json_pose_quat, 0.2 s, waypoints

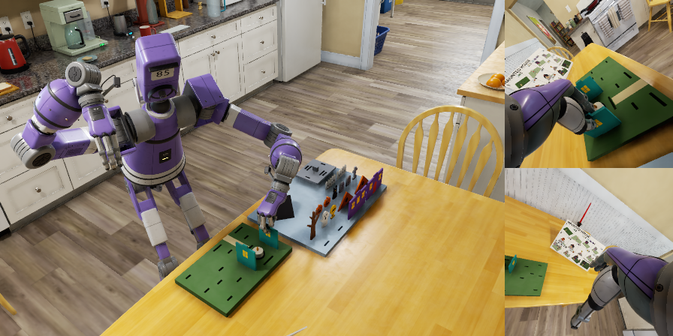R 419 -275 497, 0 0 -100, 99 -15 0, 96, tips 15 -12 123, 21 106 124, 4 106 125, -13 107 122. L 554 135 101, 8 -5 -100, -32 95 -7, 5, tips 14 -35 125, 25 -55 126, 6 -56 125, -10 -43 56. Base. Camera 1500 -505 1111, -71 44 -55, 56 83 -5
{"right": {"position": [0.419, -0.275, 0.497], "rotation": [0.001, -0.759, -0.651, 0.000], "gripper": 0.096, "thumb": [0.015, -0.012, 0.123], "index": [0.021, 0.106, 0.124], "middle": [0.004, 0.106, 0.125], "ring": [-0.013, 0.107, 0.122]}, "left": {"position": [0.554, 0.135, 0.101], "rotation": [0.036, -0.163, 0.986, -0.030], "gripper": 0.005, "thumb": [0.014, -0.035, 0.125], "index": [0.025, -0.055, 0.126], "middle": [0.006, -0.056, 0.125], "ring": [-0.010, -0.043, 0.056]}, "base": [0.000, 0.000, 0.000]}

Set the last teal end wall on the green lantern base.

{"right": {"position": [0.418, -0.274, 0.497], "rotation": [-0.002, -0.757, -0.653, -0.001]}, "left": {"position": [0.554, 0.136, 0.119], "rotation": [0.036, -0.163, 0.986, -0.031], "gripper": 0.012, "thumb": [0.014, -0.031, 0.125], "index": [0.025, -0.061, 0.126], "middle": [0.006, -0.061, 0.125], "ring": [-0.010, -0.042, 0.057]}, "base": [0.000, 0.000, -0.001]}
